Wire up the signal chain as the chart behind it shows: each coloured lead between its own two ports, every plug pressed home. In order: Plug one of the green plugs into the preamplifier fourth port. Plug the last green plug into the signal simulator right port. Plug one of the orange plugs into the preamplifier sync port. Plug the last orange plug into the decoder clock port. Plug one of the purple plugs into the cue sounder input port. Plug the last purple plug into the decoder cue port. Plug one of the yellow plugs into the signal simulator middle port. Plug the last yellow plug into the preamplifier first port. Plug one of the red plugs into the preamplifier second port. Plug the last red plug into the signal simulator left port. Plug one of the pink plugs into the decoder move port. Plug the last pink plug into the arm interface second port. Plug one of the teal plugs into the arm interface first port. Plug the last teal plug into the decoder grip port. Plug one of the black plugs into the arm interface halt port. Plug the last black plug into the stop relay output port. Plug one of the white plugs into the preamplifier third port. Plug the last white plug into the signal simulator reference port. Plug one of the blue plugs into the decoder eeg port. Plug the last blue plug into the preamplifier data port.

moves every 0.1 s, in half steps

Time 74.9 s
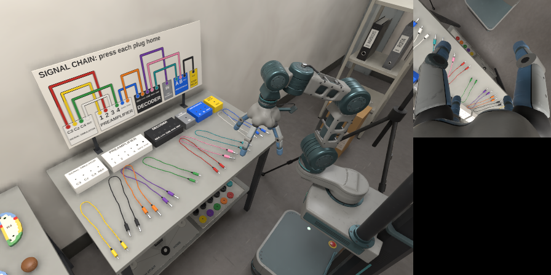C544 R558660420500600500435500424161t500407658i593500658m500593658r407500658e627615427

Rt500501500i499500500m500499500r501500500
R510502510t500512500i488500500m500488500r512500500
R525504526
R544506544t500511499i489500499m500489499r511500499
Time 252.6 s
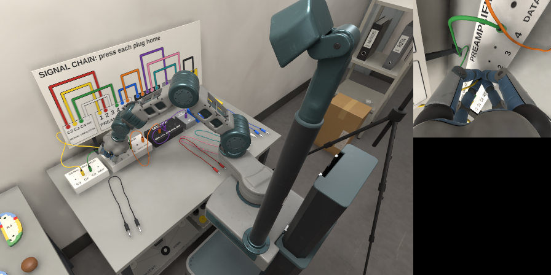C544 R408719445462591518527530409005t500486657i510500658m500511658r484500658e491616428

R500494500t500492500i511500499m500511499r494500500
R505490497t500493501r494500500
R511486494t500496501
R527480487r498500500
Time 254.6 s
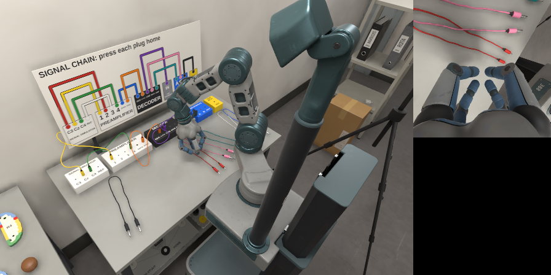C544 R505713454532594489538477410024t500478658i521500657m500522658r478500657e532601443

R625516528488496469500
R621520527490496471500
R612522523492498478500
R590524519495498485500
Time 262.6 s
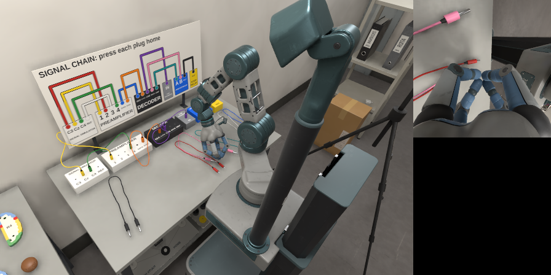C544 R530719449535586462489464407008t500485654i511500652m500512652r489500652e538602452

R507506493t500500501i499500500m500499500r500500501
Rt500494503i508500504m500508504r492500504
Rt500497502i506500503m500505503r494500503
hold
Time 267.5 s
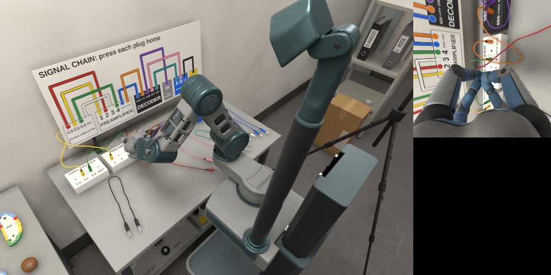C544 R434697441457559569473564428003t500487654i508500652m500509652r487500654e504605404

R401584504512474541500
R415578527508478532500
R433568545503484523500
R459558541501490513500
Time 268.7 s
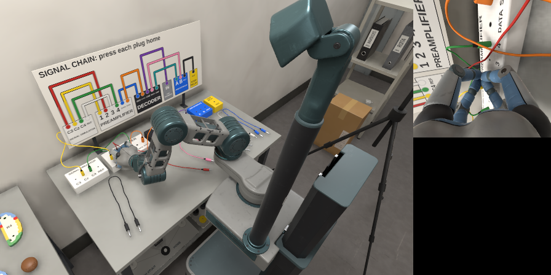C544 R415720448437544564469562427005t500486655i509500653m500510653r487500655e480632399

Rt500511494i486500491m500486491r518500489
Rt500514492i482500488m500482488r522500486
Rt500517490i478500485m500478485r526500482
Rt500519488i475500482m500475482r529500479
R500506500t500523485i471500476m500470476r534500473
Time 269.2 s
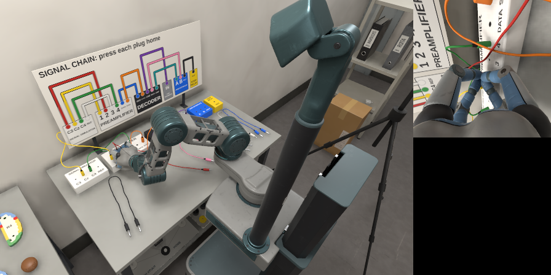C544 R415720448437544564469562428004t500486655i508500652m500509652r487500654e480632399

R500512500
R502516498
R502516498
R502514498t500520487i474500480m500474480r531500477
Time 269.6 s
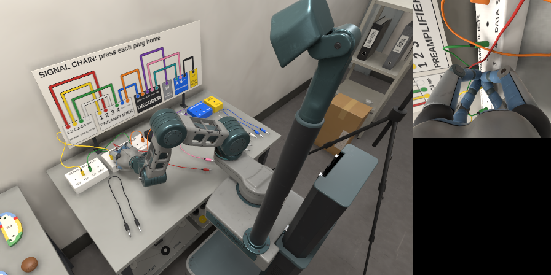C544 R415721448436543564469562428004t500486655i508500652m500509652r487500654e480633399

R502512498t500510494i488500492m500487492r517500489
R502506498t500498501i506500502m500505502r499500500
R500500500t500493503i512500505m500512505r492500503
R499488504490500488500t500493503r491500503
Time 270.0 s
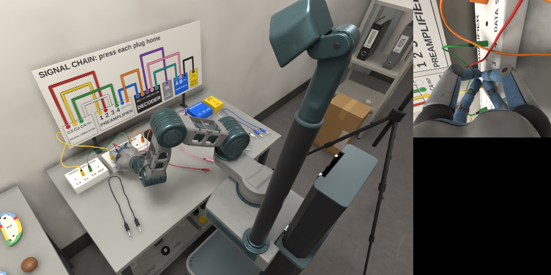C544 R415722448437545564470562427014t500482656i514500654m500515655r483500656e480633399

R496478509474500470500t500493503i511500505
R494474511459500459500t500498501r497500501
R492476511454498454500i502500501
R488478508454496454500t500507499i494500499m500496500r505500500
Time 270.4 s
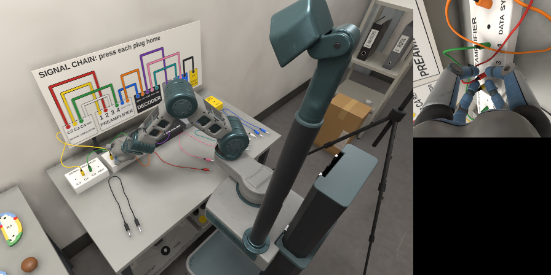C544 R415718449455576547485546412023t500478658i522500658m500521657r479500657e488616414

R486480509454496454500i494500499
R490484508463496462500t500506499i494500499m500495500r505500500
R495492505480496479500t500505500i495500500m500495500r505500500
Rt500505500i496500500m500496500r505500500
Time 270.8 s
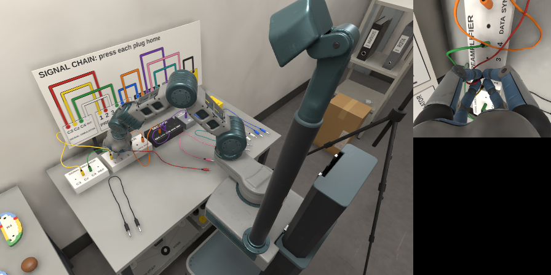C544 R413716450472591529496529404009t500486658i514500657m500515657r485500658e489614424

Rt500505500i496500500m500495500r505500500
R500502500t500499500i495500500m500495500r501500500
R500504500i495500500m500495500r500500499
R502508498i494500500m500499500
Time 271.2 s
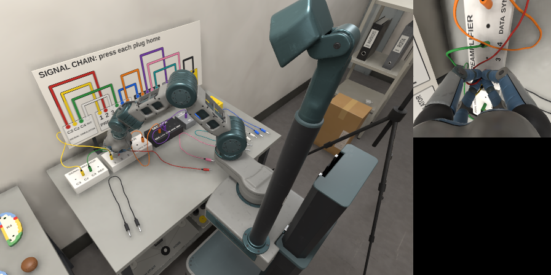C544 R413716450471591529496529404006t500486658i511500658m500511658r485500658e489614424

R502512500t500507497i492500495m500492495r510500495
R502518500
R502522500t500507497i492500495m500492496r511500496
R504528499t500507497i492500496m500491496r512500495
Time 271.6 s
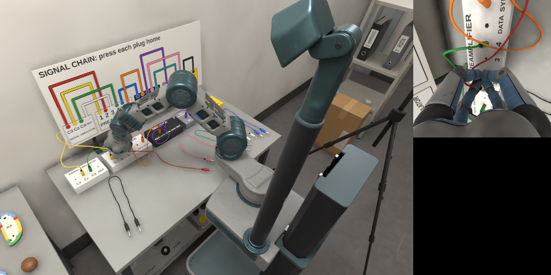C544 R414717450471591529495529404003t500487657i509500657m500510657r486500658e489614424

R504534499t500508496i490500495m500490495r513500494
R504530501t500509496i489500494m500489494r514500493
R504526499t500510495i488500493m500488493r515500492
Ri487500492m500486492r517500491
Rt500511495i486500492m500485492r518500491
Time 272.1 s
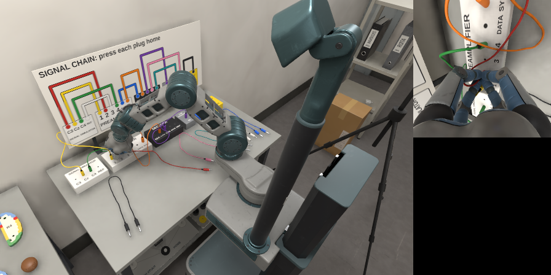C544 R414719450470591530495529405003t500488657i509500657m500510657r486500658e488615424

Rt500512494i484500491m500484491r519500490
hold
R502512498498500498500t500507496i490500494m500490494r513500493
R500502500500500500500t500499498i502500498m500502498r502500497
R498498500t500493500i510500501m500510501r494500500
R500494498t500492501i510500501m500510501r493500500
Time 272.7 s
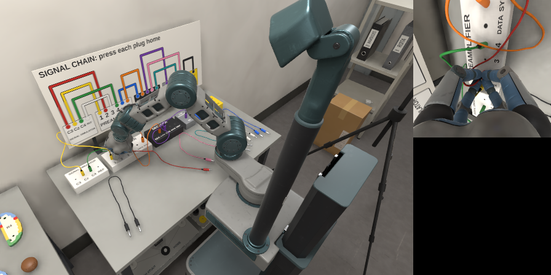C544 R414718450470591530495529405009t500485656i513500656m500513656r485500657e489614424

R503490496t500493501r493500500
R510486492t500497500r497500500
R521482480t500500499
R536474466498500498500t500501500r501500500
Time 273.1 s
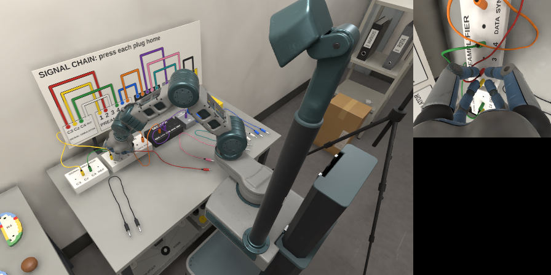C544 R416716448470591529495529405023t500479657i520500657m500521657r479500657e492612423

R558468457497496493500
R579466453495490487500
R601478466490482478500
R618492484486478469500
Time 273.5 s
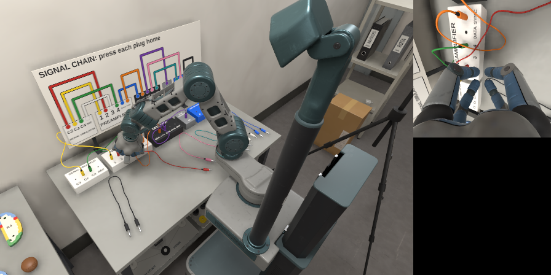C544 R432709439476594524504526403022t500480657i520500657m500521657r480500657e504604422

R625504497483474462500
R626508502482470458500
R626510504481468453500e536498534
R625512506479468453500
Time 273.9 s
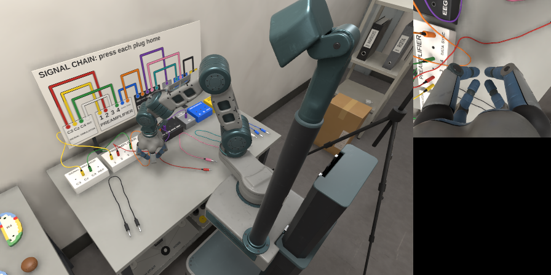C544 R459711438500599510529510405022t500480657i520500657m500521657r480500657e515601428

R625512507479468453500
R625514506479468453500
R626516504481468455500
R626518504482470459500
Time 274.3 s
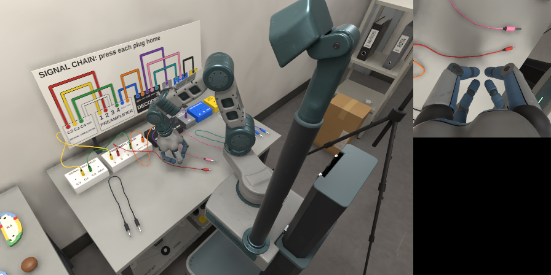C544 R486713438531595500550484415022t500480657i520500657m500521657r480500657e518602433

R620522502483476464500
R610524502488480471500
R589524502492486480500
R565520501496494489500
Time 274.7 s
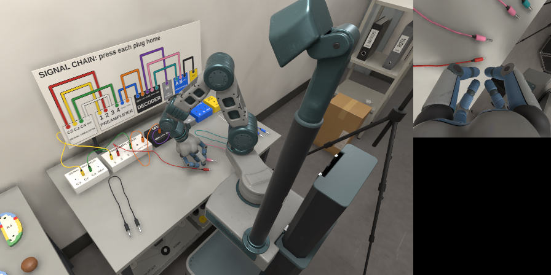C544 R509718439550587498557466425022t500480657i520500657m500521657r480500657e518603435

R535512501497498495500
R514504501
hold
hold
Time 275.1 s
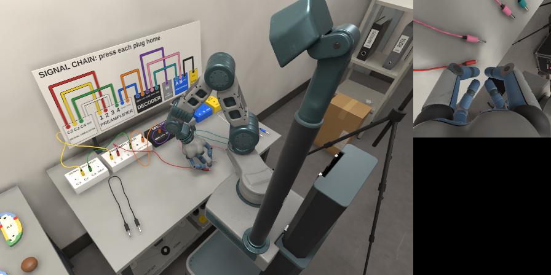C544 R514720439551586497557463426022t500480657i520500657m500521657r480500657e519603435

hold
R500520508
R501538515
R500550518
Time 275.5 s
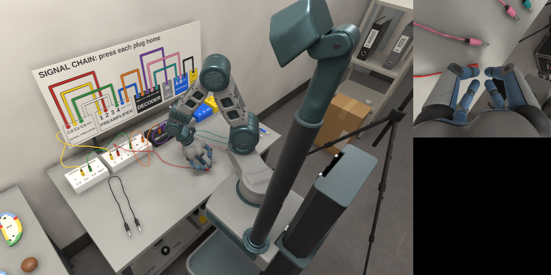C544 R514725441552586497557463426022t500480657i520500657m500521657r480500657e515605436

R501552516
R502544511502500500500
R501532504
R500516500
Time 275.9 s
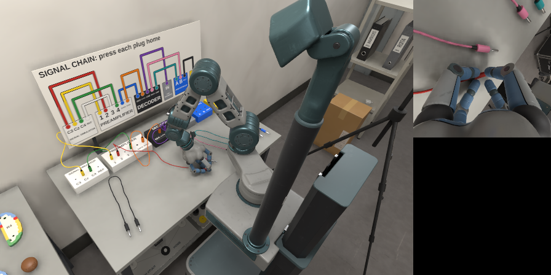C544 R514733443552585497556463426021t500481657i520500657m500521657r481500657e507610439

R500506500
Rt500501499i495500498m500495498r503500499
Rt500507497i486500494m500486494r512500495
Rt500512494i478500488m500478488r520500489
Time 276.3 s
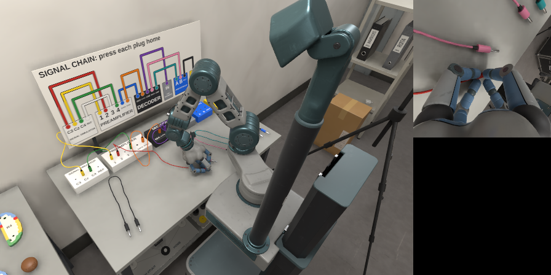C544 R514733443551586497557464426010t500483655i512500654m500513654r484500656e507611439

Rt500514493i480500488m500480488r521500488
Rt500512494i487500492m500487492r519500489
Rt500510495i489500494m500489494r517500491
Rt500517490i479500486m500479486r527500482
Rt500523485i471500477m500471477r535500473
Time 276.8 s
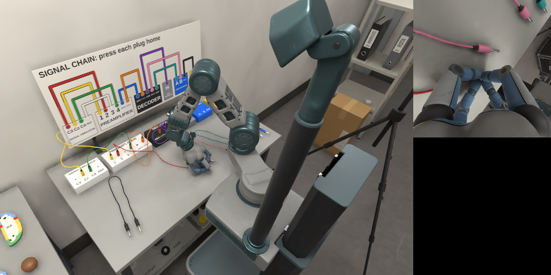C544 R514733443551586497557464426006t500485655i509500652m500509652r486500655e507611439

Rt500522486i473500479m500473479r533500475
Rt500516491i479500485m500479485r525500483
Rt500513493i483500489m500483489r522500486
Rt500516491i479500485m500479485r525500483
Rt500518489i476500482m500475482r529500479
Rt500521487i472500478m500472478r532500475
Rt500522485i471500476m500471476r534500473
R498498500
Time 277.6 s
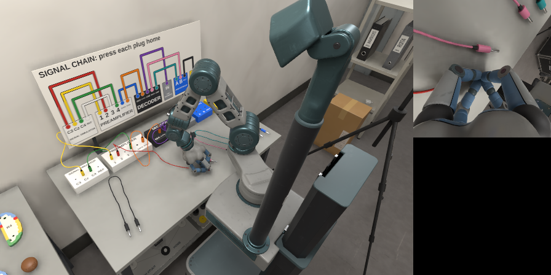C544 R514733443551586497557464426003t500486654i508500652m500509652r487500654e507611439

R490480498
R478456496501502504500t500518490i477500483m500477483r528500480
R457436489504504511500t500513493i484500489m500484489r521500486
R434426482507506516500t500510495i487500492m500487492r518500489
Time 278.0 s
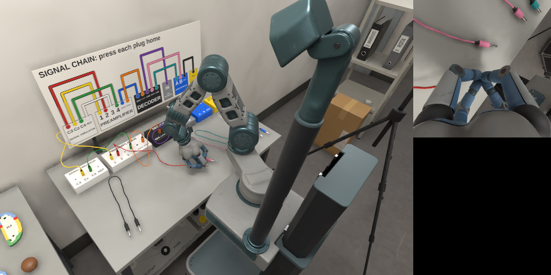C544 R507723441546589498557468424004t500486654i509500652m500509652r487500654e514606437

R413424478512508523500t500513493i483500489m500483489r522500486
R401424475513512527500t500516490i479500485m500479485r526500482
R397424475514514531500t500519488i475500481m500475481r529500478
R395424474515514536500t500521486i472500478m500472478r532500475
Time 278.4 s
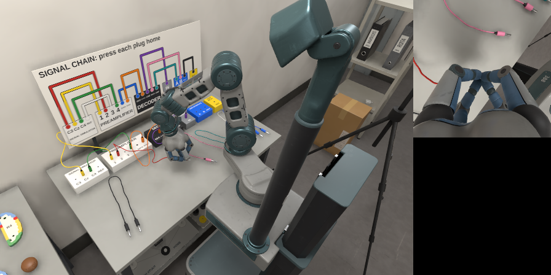C544 R486707436527596504555488417004t500486654i508500652m500509652r487500654e523599431

R395426472516514540500t500522485i471500476m500471476r534500473
R395426472518516541500
R395426472520516543500
R395426472519516545500
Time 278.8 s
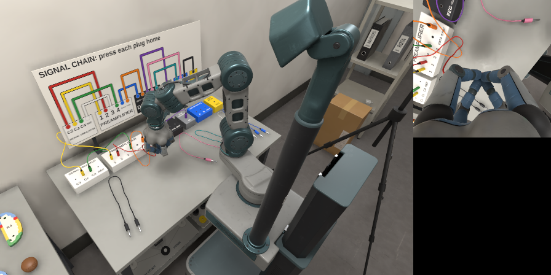C544 R463692431498599516545515412004t500486654i508500652m500509652r487500654e529597427

R397426473519516545500
R397428475521518545500
R395428472521518547500
R395428472521516547500
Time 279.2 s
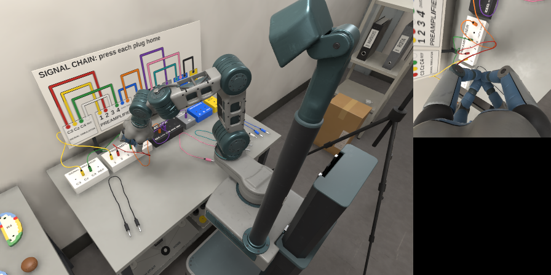C544 R441676426470590531524539411004t500486654i508500652m500509652r488500654e526597421

R393430474521516545500
R389438475522516543500
R384450476522516543500
R378464479520516543500
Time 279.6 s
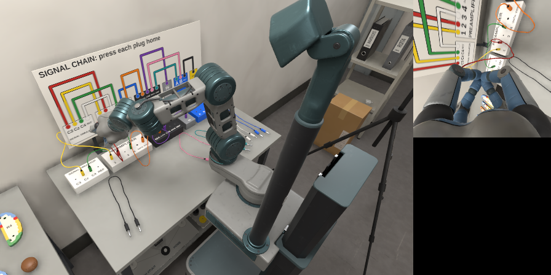C544 R417663421449572547500555416004t500486654i508500652m500509652r488500654e514599410

R373480482519514539500
R368496485519514537500
R368506487517512534500
R372516486514510530500
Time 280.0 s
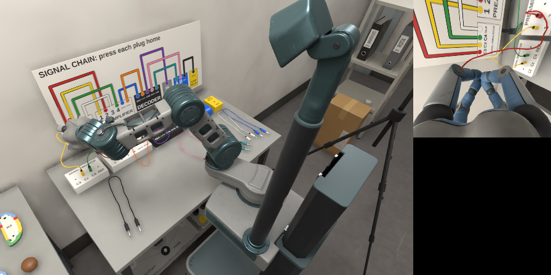C544 R389662418440553560477561424004t500486654i508500652m500509652r488500654e492608394

R392548488512506523500
R419586487509504516500e421584459
R457614489
R489630492
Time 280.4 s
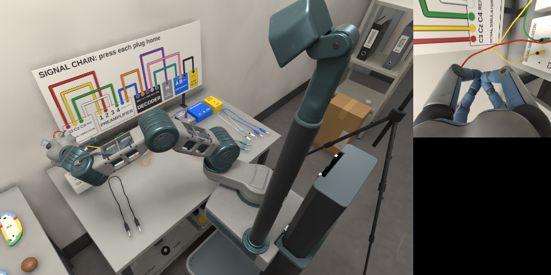C544 R375680416437544564469562428004t500486654i508500652m500509652r488500654e475624385

R508636491
R512634490
R515624487
R517608485
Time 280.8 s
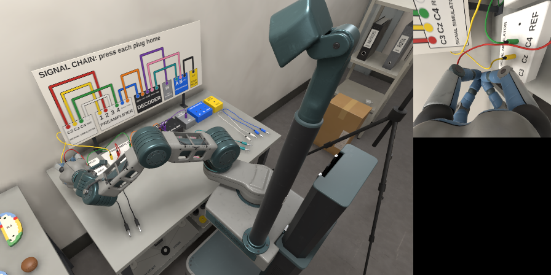C544 R377707413437544564470562428004t500486654i508500652m500509652r487500654e469636380

R515584489t500521486i474500479m500473479r531500476
R507562493t500516491i480500486m500480486r524500483
R502536498t500510494i488500492m500487492r517500489
R502518500t500508496i491500494m500491494r513500492
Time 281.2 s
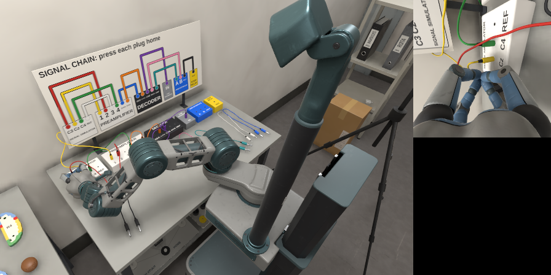C544 R379718412437544564470562428005t500486655i509500653m500509653r487500654e467645377

R502510500m500490494
R500510500i490500494r514500492
R500510500
R500510500
